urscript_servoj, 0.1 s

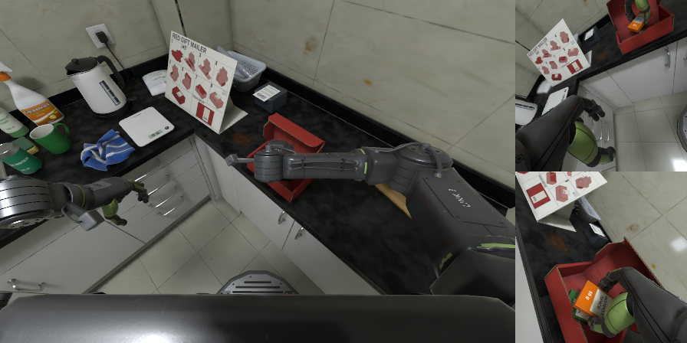R joints 68 21 -93 107 19 -99 94, 489 -59 896, 17 -17 -97, 96 -18 20, 49, tips 15 15 124, 23 79 126, 6 79 125, -10 43 56, -22 42 51. L joints 6 110 -39 138 49 -27 48, 307 335 929, -8 3 -100, -94 33 8, 57, tips 15 -11 124, 24 -83 125, 6 -83 125, -10 -40 66, -21 -39 60. Torso joints 454. Base. Head 0 55. Camera 94 3 1412, 57 0 -82, 0 -100 0
servoj([1.1796, 0.3705, -1.6230, 1.8761, 0.3341, -1.7327, 1.6385]) # right
rq_move(125) # right
set_thumb([0.015, 0.015, 0.124]) # right
set_index([0.023, 0.079, 0.126]) # right
set_middle([0.006, 0.079, 0.125]) # right
set_ring([-0.010, 0.043, 0.056]) # right
set_little([-0.022, 0.042, 0.051]) # right
servoj([0.1045, 1.9265, -0.6886, 2.4141, 0.8506, -0.4657, 0.8416]) # left
rq_move(103) # left
set_thumb([0.015, -0.011, 0.124]) # left
set_index([0.024, -0.083, 0.125]) # left
set_middle([0.006, -0.083, 0.125]) # left
set_ring([-0.010, -0.040, 0.066]) # left
set_little([-0.021, -0.039, 0.060]) # left
set_torso([0.454])
set_base([0.000, 0.000, 0.0000])
set_head([0.0023, 0.9602])

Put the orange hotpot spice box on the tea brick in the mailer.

servoj([1.1847, 0.3700, -1.6584, 1.8177, 0.2922, -1.7124, 1.6604]) # right
rq_move(164) # right
set_thumb([0.016, 0.035, 0.121]) # right
set_index([0.022, 0.068, 0.124]) # right
set_middle([0.006, 0.069, 0.123]) # right
servoj([0.1063, 1.9264, -0.6895, 2.4166, 0.8486, -0.4678, 0.8439]) # left
rq_move(102) # left
set_thumb([0.015, -0.010, 0.124]) # left
set_index([0.023, -0.083, 0.125]) # left
set_base([0.000, 0.000, 0.0001])
